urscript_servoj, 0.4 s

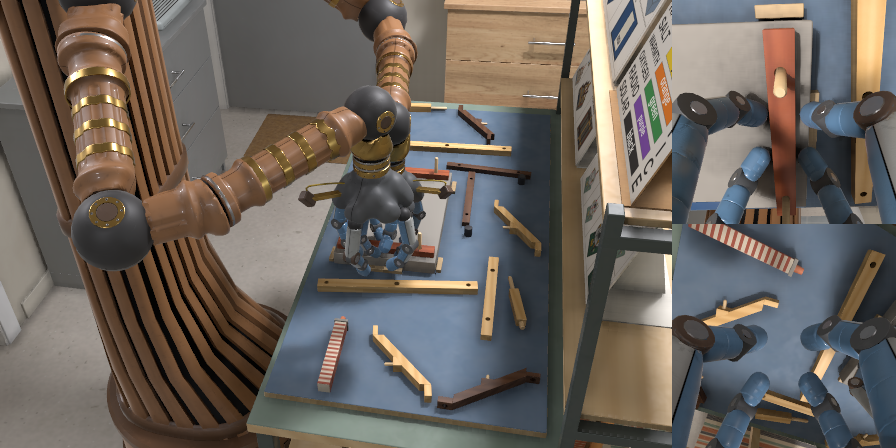R joints 72 66 -95 122 66 -98 -21, 550 -332 194, 0 0 -100, 34 94 0, 48, tips 0 -34 179, 34 0 179, 0 34 179, -34 0 179. L joints 11 57 -93 93 57 -89 -144, 542 -138 63, -1 -1 -100, 69 -73 0, 46, tips 0 33 179, 34 0 178, 1 -32 179, -33 1 179. Torso joints 505. Base. Camera 759 -1334 1052, -21 76 -61, 97 22 -5
servoj([1.2550, 1.1446, -1.6584, 2.1212, 1.1537, -1.7175, -0.3738]) # right
rq_move(192) # right
set_thumb([0.000, -0.034, 0.179]) # right
set_index([0.034, 0.000, 0.179]) # right
set_middle([0.000, 0.034, 0.179]) # right
set_ring([-0.034, 0.000, 0.179]) # right
servoj([0.1899, 0.9887, -1.6166, 1.6203, 0.9898, -1.5529, -2.5070]) # left
rq_move(195) # left
set_thumb([0.000, 0.033, 0.179]) # left
set_index([0.034, 0.000, 0.178]) # left
set_middle([0.001, -0.032, 0.179]) # left
set_ring([-0.033, 0.001, 0.179]) # left
set_torso([0.505])
set_base([0.000, 0.000, 0.0000])

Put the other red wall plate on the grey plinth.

set_thumb([0.000, -0.034, 0.178]) # right
servoj([0.1897, 0.9882, -1.6169, 1.6191, 0.9898, -1.5520, -2.5079]) # left
rq_move(215) # left
set_thumb([0.000, 0.027, 0.176]) # left
set_index([0.025, 0.000, 0.175]) # left
set_middle([0.000, -0.023, 0.175]) # left
set_ring([-0.023, 0.000, 0.175]) # left
